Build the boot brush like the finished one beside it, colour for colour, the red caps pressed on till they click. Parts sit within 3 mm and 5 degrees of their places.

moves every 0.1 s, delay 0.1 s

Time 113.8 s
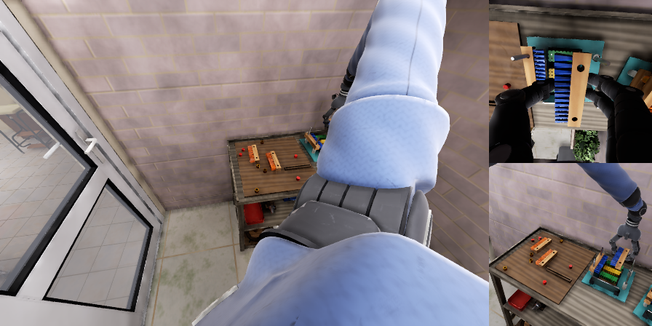C545 R642639480499600500598501518051t500463676i515536678m485536678e594495385 E454544

R527498505
R517499502
R507498500
hold
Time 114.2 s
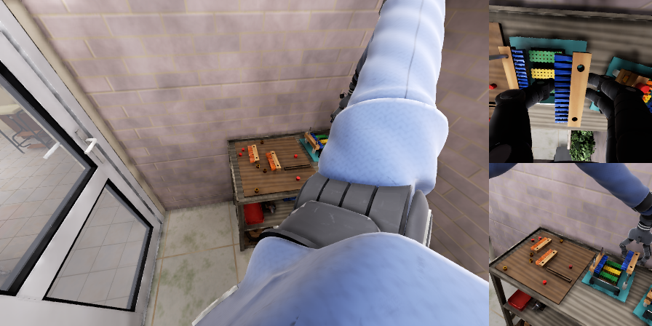C545 R651639482499600500598501518051t500463676i515536678m485536678e598500385 E454544

R499498499
hold
hold
R500498498
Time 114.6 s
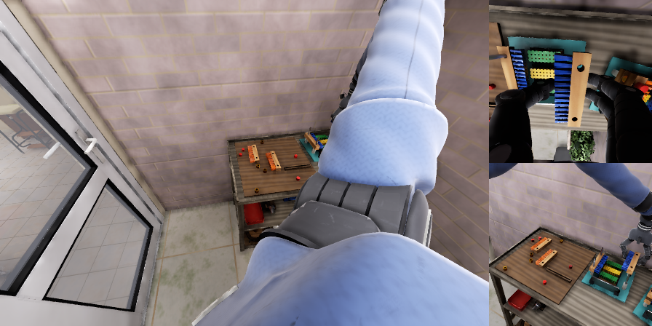C545 R651639483500600500598500518051t500463676i515536678m485536678e598500385 E454544

hold
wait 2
R500499498500499500500
R501501498
R501502498500499500500
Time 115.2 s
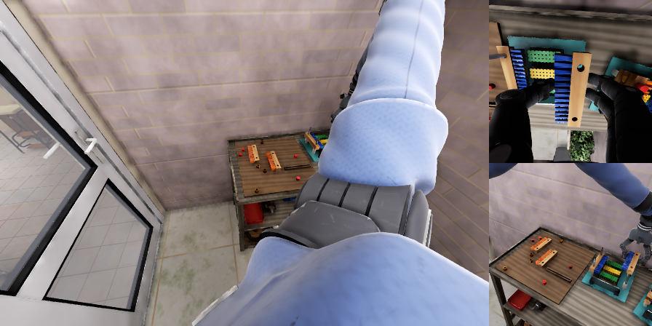C545 R651640482500600500598500519051t500463676i515536678m485536678e598500386 E454544

R500503499
R499504499
R499507498
R500514498
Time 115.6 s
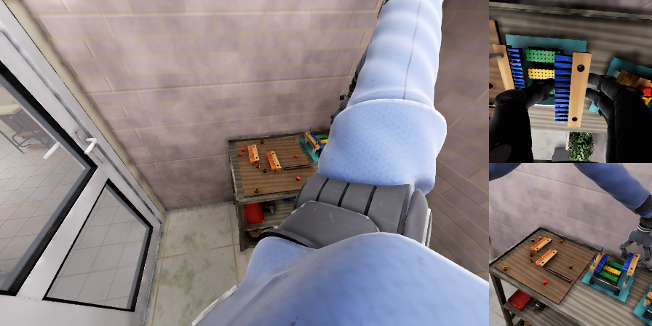C545 R651643482499600500598500520051t500463676i515536678m485536678e598502386 E454544

R500522498
R500528498
R500529499
R500527498
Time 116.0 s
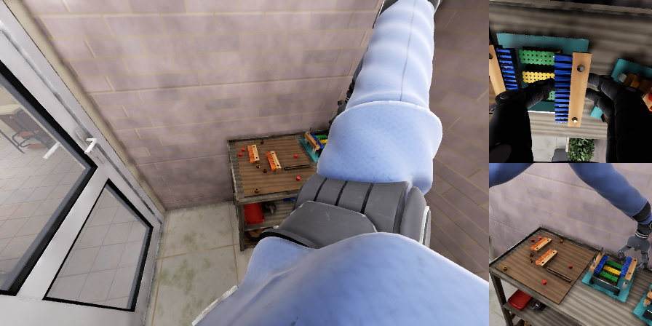C545 R651653482500600500598500519051t500463676i515536678m485536678e599510389 E454544

R500522497
R499514498
R499507498
R499502498
